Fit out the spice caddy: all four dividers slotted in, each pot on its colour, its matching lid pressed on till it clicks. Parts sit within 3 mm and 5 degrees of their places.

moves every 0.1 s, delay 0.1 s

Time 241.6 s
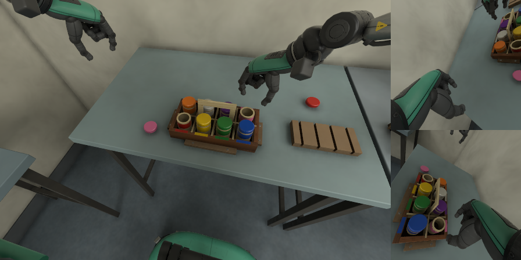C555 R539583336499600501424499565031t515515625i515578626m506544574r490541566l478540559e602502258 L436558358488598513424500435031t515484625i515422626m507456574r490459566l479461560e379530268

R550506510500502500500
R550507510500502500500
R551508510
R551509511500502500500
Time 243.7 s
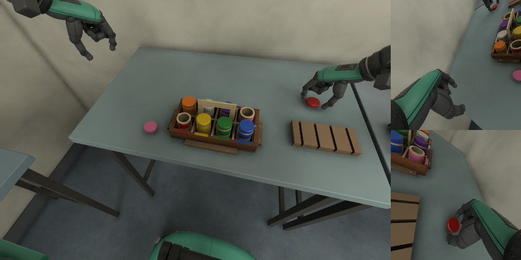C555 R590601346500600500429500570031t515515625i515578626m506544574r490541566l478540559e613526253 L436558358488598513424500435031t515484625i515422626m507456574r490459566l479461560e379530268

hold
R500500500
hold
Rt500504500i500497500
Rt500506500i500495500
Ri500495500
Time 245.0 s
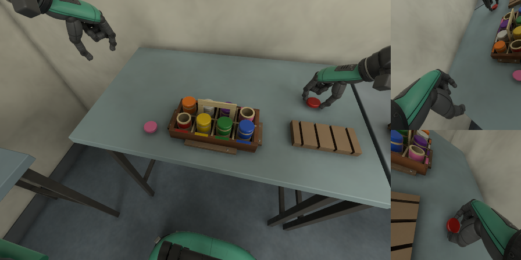C555 R590601346500600500429500570021t515522625i515571626m506544573r490541565l479540559e613526253 L436558358488598513424500435031t515484625i515422626m507456574r490459566l479461560e379530268

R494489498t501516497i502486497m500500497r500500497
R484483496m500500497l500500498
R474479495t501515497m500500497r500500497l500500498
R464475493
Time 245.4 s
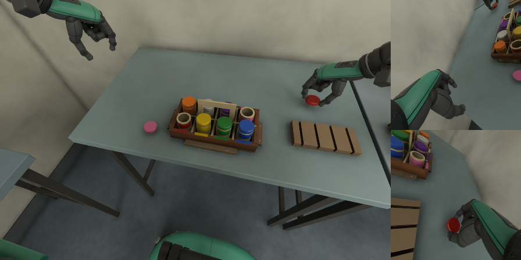C555 R586597345500600500429500570020t515523624i516571625m506544569r490540561l479540556e614523252 L436558358488598513424500435031t515484625i515422626m507456574r490459566l479461560e379530268

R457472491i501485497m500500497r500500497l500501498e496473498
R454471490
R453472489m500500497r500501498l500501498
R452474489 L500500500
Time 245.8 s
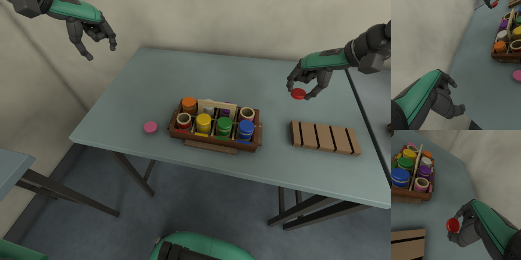C555 R569586342500600500429500570020t515523624i515571626m506544566r490540558l479540553e612513251 L436558358488598513424500435031t515484625i515422626m507456574r490459566l479461560e379530268

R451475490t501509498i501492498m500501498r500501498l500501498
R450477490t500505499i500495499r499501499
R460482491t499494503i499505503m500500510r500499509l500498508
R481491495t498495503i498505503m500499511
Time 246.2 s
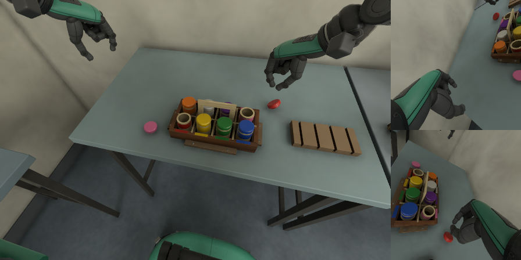C555 R548575337500600500429500570000t517539621i517555622m506544563r490541556l478542551e606501253 L436558358488598513424500435031t515484625i515422626m507456574r490459566l479461560e379530268

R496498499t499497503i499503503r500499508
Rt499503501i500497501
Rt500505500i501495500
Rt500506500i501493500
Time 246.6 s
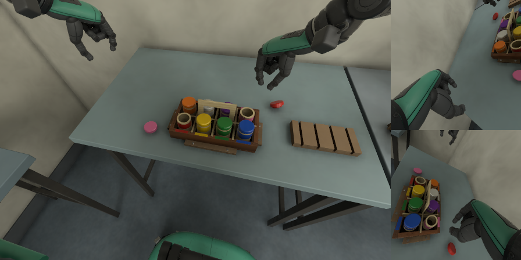C555 R542573336500600500429500570001t515535625i516559626m506543574r490540566l478539560e604499254 L436558358488598513424500435031t515484625i515422626m507456574r490459566l479461560e379530268

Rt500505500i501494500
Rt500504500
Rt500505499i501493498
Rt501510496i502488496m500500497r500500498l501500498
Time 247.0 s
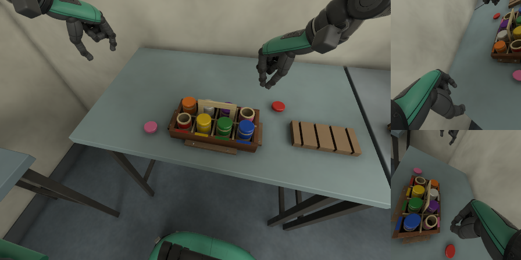C555 R543573336500600500429500570000t515540625i517553626m506543574r490540566l478539560e604499254 L436558358488598513424500435031t515484625i515422626m507456574r490459566l479461560e380530268

Rt500507497i501491497
R503503501t500502499i500497499r500500498
R509507503t500490500i498515502m500500501r500501500l501500500
R515513505t500479500i498523501m500500503r500500502l500500502
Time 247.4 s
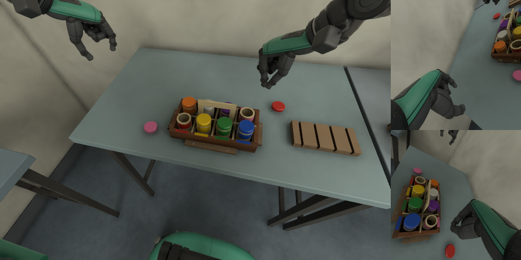C555 R543573337500600500429500570000t515540625i517550625m506543571r490540564l479539558e604499254 L436558358488598513424500435031t515484625i515422626m507456574r490459566l479461560e380530268

R520518507t501479500i499525500
R523520508t500484500i499519499
R523521508i500509498
R522522507
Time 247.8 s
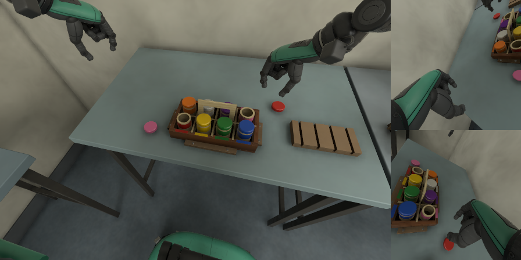C555 R551580339500600500429500570025t515519625i515575626m506543574r490540566l479539560e607505254 L436558358488598513424500435031t515484625i515422626m507456574r490459566l479461560e379530268

R521523507i500500499
R518523506t500499500
R514523505
R508517503
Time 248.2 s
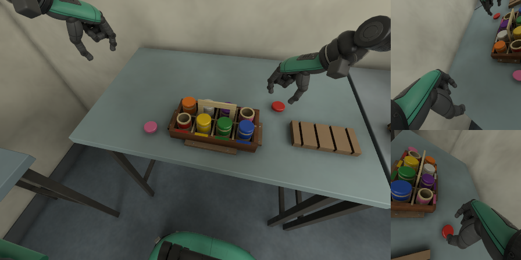C555 R560590343500600500428500570030t515516625i515578625m506543574r490540566l479539560e609513255 L436558358488598513424500435031t515484625i515422626m507456574r490459566l479461560e379530268

R503509501
R500503500
hold
hold
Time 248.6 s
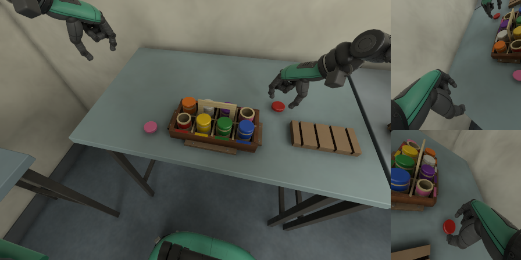C555 R562596343500600500429500570030t515516625i515578625m506543574r490540566l479539560e609516256 L436558358488598513424500435031t515484625i515422626m507456574r490459566l479461560e379530268

hold
R500502499
R500505499
R501510499
R500513500
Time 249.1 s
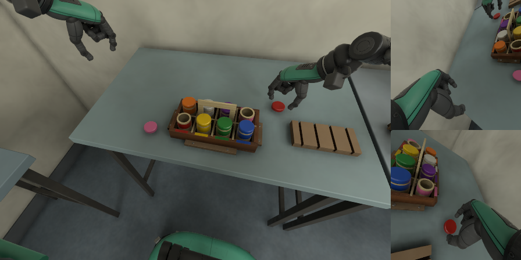C555 R562597343500600500429500570030t515516625i515578625m506543574r490540566l479539560e609517256 L436558358488598513424500435031t515484625i515422626m507456574r490459566l479461560e379530268

R500510500
R500505500
hold
hold
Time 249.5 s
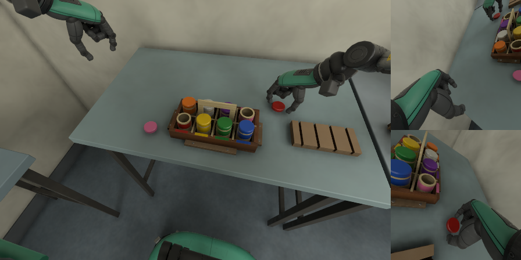C555 R562601343500600500429500570030t515516625i515578625m506543574r490540566l479539560e609519257 L436558358488598513424500435031t515484625i515422626m507456574r490459566l479461560e379530268

hold
Rt500506500i500495500
hold
Ri500495500
Rt500505500i500495500
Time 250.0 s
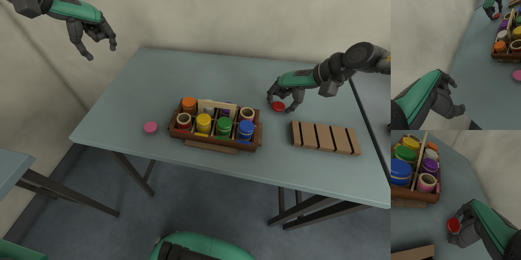C555 R562601343500600500429500570025t515520625i515574625m506543574r490540566l479539560e609519257 L436558358488598513424500435031t515484625i515422626m507456574r490459566l479461560e379530268

Rt500505500
Rt500505499m500500499r500500499l500500499
Rt501510498i501491498m500500497r500500497l500500498
Rt501514497i502486497l501500497
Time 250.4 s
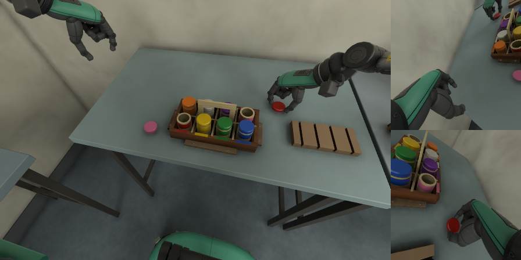C555 R562601343500600500429500570021t515522625i515573626m506543574r490540566l479539560e609519257 L436558358488598513424500435031t515484625i515422626m507456574r490459566l479461560e379530268

R499497499t501513497m500500497r500500497
R498492499t501515497i502485497m500500497r500500497l501501497
R493484498m500500497r500500497
R484477496m500500497r500500497l500500498
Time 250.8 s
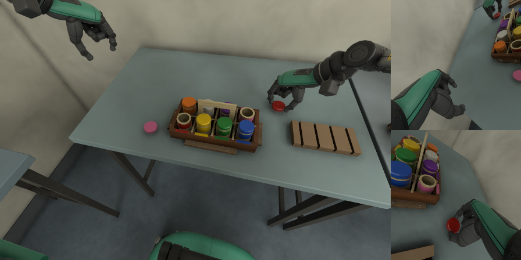C555 R562600343500600500429500570020t515523624i516572625m506543570r490540562l479539556e609518257 L436558358488598513424500435031t515484625i515422626m507456574r490459566l479461560e379530268

R474472493m500500497r500500497l500500498
R465469491
R460469490m500500497r500501497l500501498
R457471490
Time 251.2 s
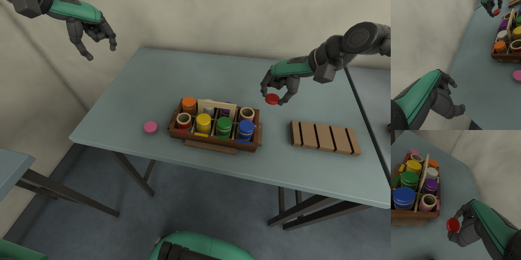C555 R551588340500600500429500570020t515523625i516572625m506544567r490540559l479540554e606509256 L436558358488598513424500435031t515484625i515422626m507456574r490459566l479461560e379530268

R456474489
R455475488m500501498r499501499l500501499
R454477488500499500500e467465504
R453479488e457460503
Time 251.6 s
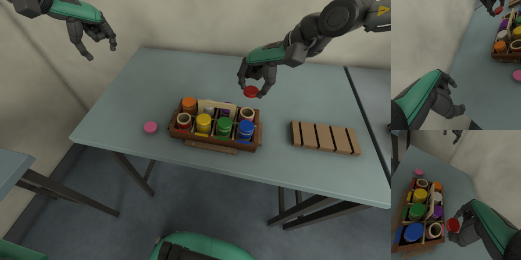C555 R532577336500600500429500570020t515523625i516572625m506544564r490541557l479541552e598496258 L436558358488598513424500435031t515484625i515422626m507456574r490459566l479461560e379530268

R453483488m500501499r500502499e452462500
R452486488e450468499
R451492488e449475499
R450499488e448482499
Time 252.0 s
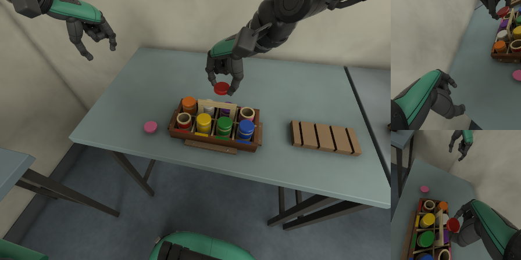C555 R512569331500600500428500569021t515523625i516572625m506545562r490543556l478542551e577480259 L436558358488598513424500435031t515484625i515422626m507456574r490459566l479461560e380530268

R455512488
R463527490
R475533494
R488532497
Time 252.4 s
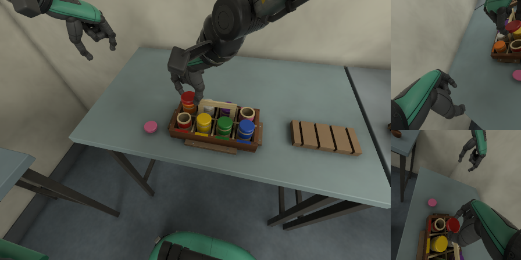C555 R492574326500600500428500569021t515523625i516572625m506545562r490543556l478542551e557476261 L436558358488598513424500435031t515484625i515422626m507456574r490459566l479461560e380530268

R496523499501500500500
R500512499
hold
hold
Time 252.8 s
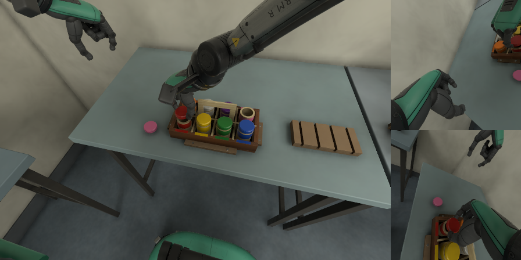C555 R489584325500600500428500569021t515523625i516572625m506545562r490543556l478542551e550480264 L436558358488598513424500435031t515484625i515422626m507456574r490459566l479461560e379530268

R500500500
hold
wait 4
R501502500
R502505500
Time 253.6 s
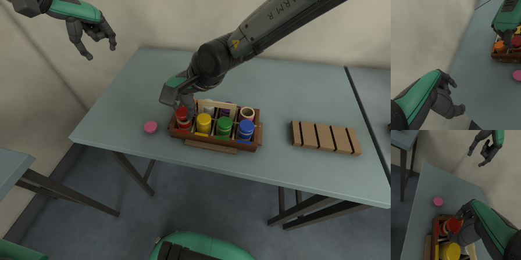C555 R489585325500600501428500569021t515523625i516572625m506545562r490543556l478542551e550480264 L436558358488598513424500435031t515484625i515422626m507456574r490459566l479461560e379530268

R501507499
R500507499
R500504500
R500502500
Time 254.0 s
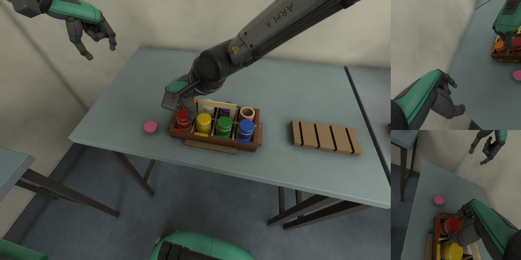C555 R489587325500600500428500569021t515523625i516572625m506545562r490543556l478542551e549481265 L436558358488598513424500435031t515484625i515422626m507456574r490459566l479461560e379530268

hold
hold
hold
Rt501507499i500492499
Rt500499500i500499500
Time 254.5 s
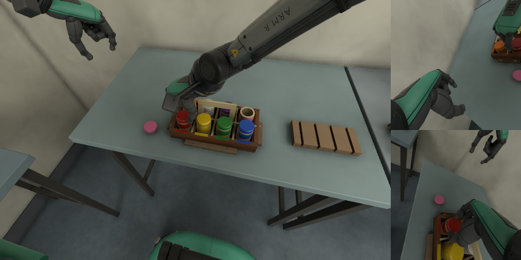C555 R489588325500600501428500569021t515523625i516572625m506545562r490543556l478542551e549481266 L436558358488598513424500435031t515484625i515422626m507456574r490459566l479461560e379530268

Ri500501500
Rt500499500i501502500
Rt500499500i500502500
Rt500497500i500502500
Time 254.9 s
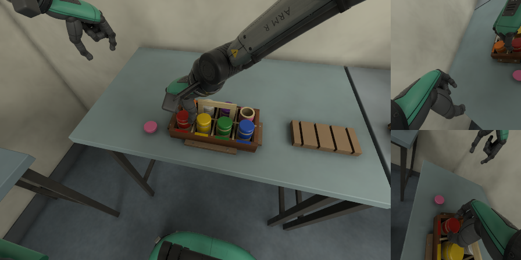C555 R489588325500600501428500569024t515521625i516574626m506545562r490543556l478542551e549481266 L436558358488598513424500435031t515484625i515422626m507456574r490459566l479461560e379530268

Rt500494500i500505500m500499504r500499504l500499502
Ri500503500m500498507l501497503
Rm500499508r500498507l500498505
Rt500499500m500499507
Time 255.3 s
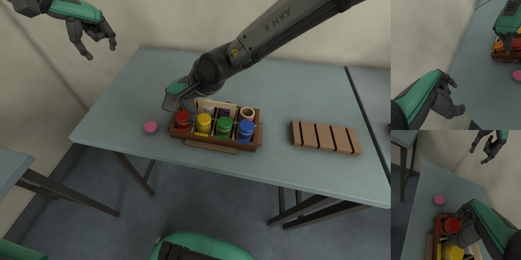C555 R489588325500600501428500569030t515516625i516578626m506544567r490542559l479539554e549481266 L436558358488598513424500435031t515484625i515422626m507456574r490459566l479461560e379530268

R500494500m500500505r500501503l500500502
R500485500499501501500r500500502l501500502
R492481501498502502500r500500502
R479484503496504505500m500500501
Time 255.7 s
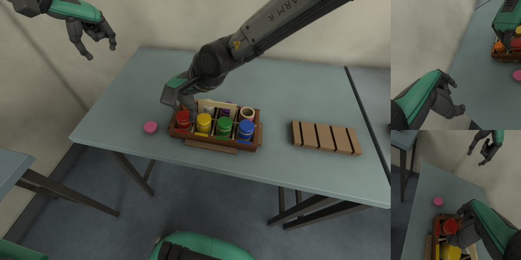C555 R489584325499600500429500570031t515515625i516578626m506543573r490541564l479539557e550480264 L436558358488598513424500435031t515484625i515422626m507456574r490459566l479461560e379530268

R468495503494506507500l500500502
R465508504493507507500r500499501
R464517504494506507500
R466521503494506507500
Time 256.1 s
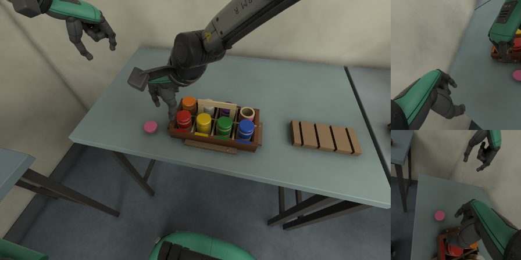C555 R475584326490599491435500576031t515515625i516578626m506543574r490541566l479539559e545483266 L436558358488598513424500435031t515484625i515422626m507456574r490459566l479461560e380530268

R473523502495506507500
R481523502496505506500
R489518502497504504500
R496510501
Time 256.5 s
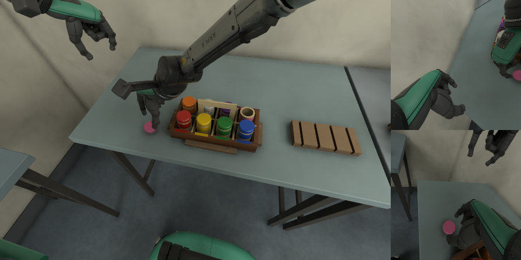C555 R463594327480597485441501581031t515515625i516578626m506543574r490540566l479539560e537493272 L436558358488598513424500435031t515484625i515422626m507456574r490459566l479461560e380530268

R500504500
hold
hold
hold
R500502499
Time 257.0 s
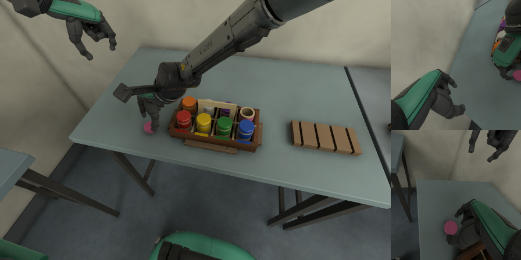C555 R463596327479597484442501581031t515515625i516578626m506543574r490540566l479539560e537495273 L436558358488598513424500435031t515484625i515422626m507456574r490459566l479461560e379530268

R500505497
R500510497
R501513499
R500511500
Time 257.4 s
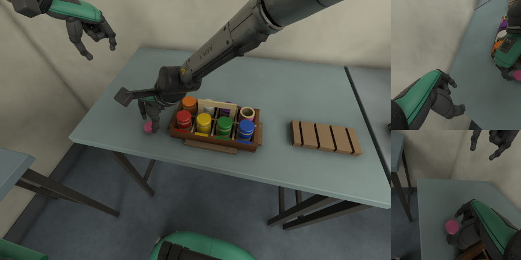C555 R463598327479597484442501581031t515515625i516578626m506543574r490540566l479539560e536497274 L436558358488598513424500435031t515484625i515422626m507456574r490459566l479461560e379530268

R500506500
hold
hold
hold
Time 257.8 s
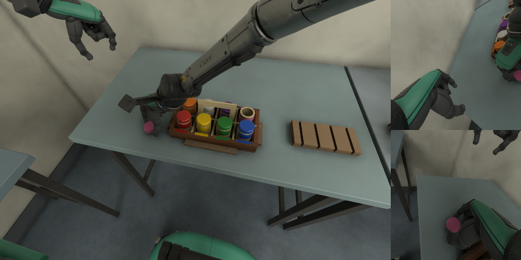C555 R463601327479597484442500581031t515515625i516578626m506543574r490540566l479539560e536499275 L436558358488598513424500435031t515484625i515422626m507456574r490459566l479461560e379530268

Rt500506500i499495500
hold
Ri500494500
Rt500505500i500494500
Rt500505500i500493500
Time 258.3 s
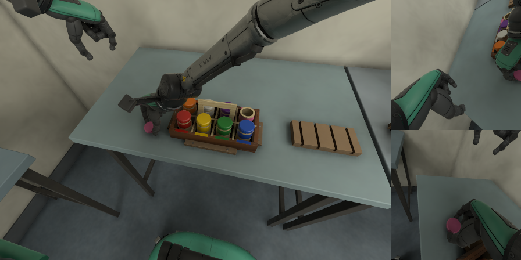C555 R463601327479597484442501581023t515520625i515573626m506543574r490540566l479539560e536499275 L436558358488598513424500435031t515484625i515422626m507456574r490459566l479461560e379530268

Rt500504499i500496499
Rt500509498i501491498m500500498r500500498l500500498
Rt501515496i502486496m500500497r500500497l501500497
R501497500i502485496m500500497
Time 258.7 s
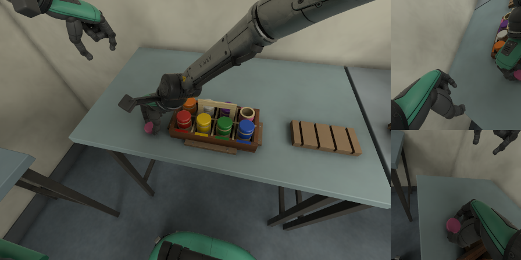C555 R463601327479597484442501581021t515522625i515571626m506543573r490540565l478539559e536499275 L436558358488598513424500435031t515484625i515422626m507456574r490459566l479461560e379530268

R502491500t502516496i502484496m500500497r500500497l501501497
R507483500m500500497r500500497
R514475500m500500497l501500498
R523469500m500500497r500500497l500500498
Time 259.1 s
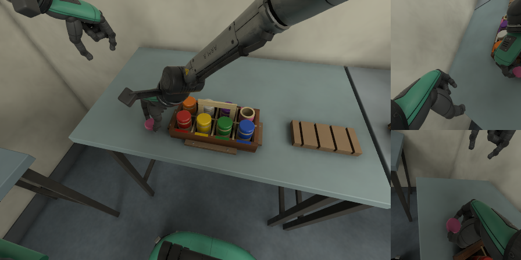C555 R465596327479597485442500582020t515522624i515571625m506543569r490540561l479540555e538496274 L436558358488598513424500435031t515484625i515422626m507456574r490459566l479461560e380530268

R533465501
R539464501500499500500m500500497r500501497l500500498
R542465501e543480487
R543467502m500500497l500501498e542483485
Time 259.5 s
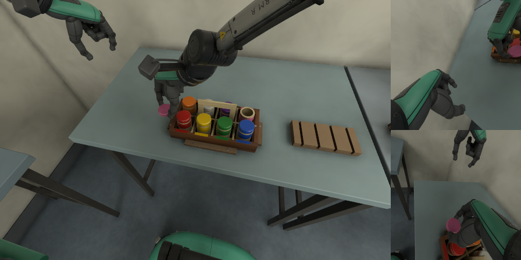C555 R480581327479597485442500581020t515522624i515571625m506544566r490540558l479540553e550485269 L436558358488598513424500435031t515484625i515422626m507456574r490459566l479461560e379530268

R545469502m500501498r499501499e539485482
R547472501
R548474502
R550479502m500501499r500501499l500501499
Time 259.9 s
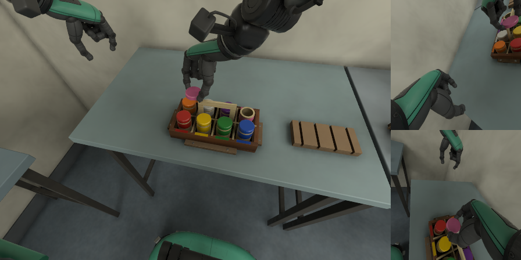C555 R500568328479597485442500581021t515522624i515571625m506544564r490541557l478541551e568479261 L436558358488598513424500435031t515484625i515422626m507456574r490459566l479461560e380530268

R552485501
R552495502500499500500
R550509502
R542526501
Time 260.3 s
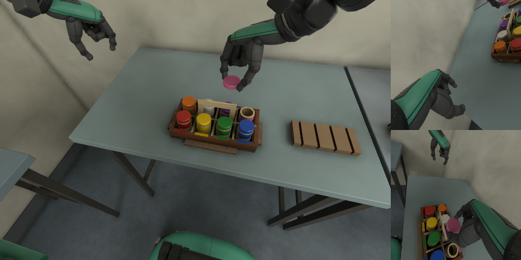C555 R522564328479597485441499581021t515522624i515571625m506545563r490542556l478542551e584479254 L436558358488598513424500435031t515484625i515422626m507456574r490459566l479461560e379530268

R529540501
R517543501
R507536500
R502524500
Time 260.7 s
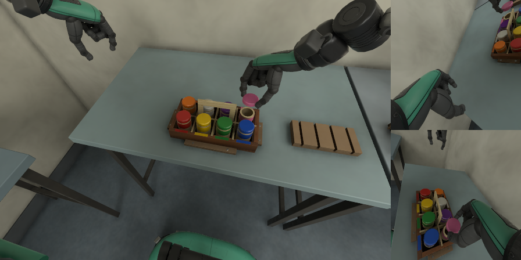C555 R533580329479596485441500581021t515522624i515571625m506545563r490542556l478542551e594488255 L436558358488598513424500435031t515484625i515422626m507456574r490459566l479461560e379530268

R500512500
R500504500
hold
hold
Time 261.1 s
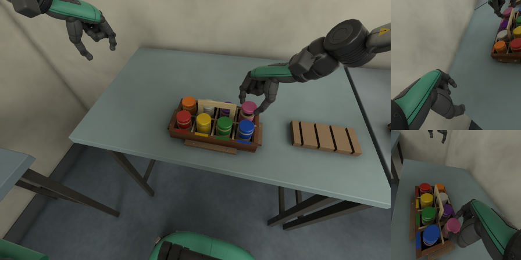C555 R533585329479597485441500581021t515522624i515571625m506545563r490542556l478542551e595492258 L436558358488598513424500435031t515484625i515422626m507456574r490459566l479461560e379530268

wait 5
R500502500
R499504500
R499506500
R500506500
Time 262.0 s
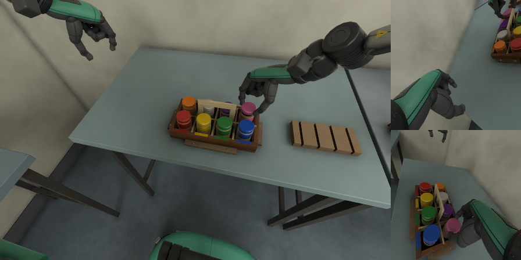C555 R533586329479597485441500581021t515522624i515571625m506545563r490542556l478542551e594492259 L436558358488598513424500435031t515484625i515422626m507456574r490459566l479461560e379530268

R500505500
hold
R500501500
hold
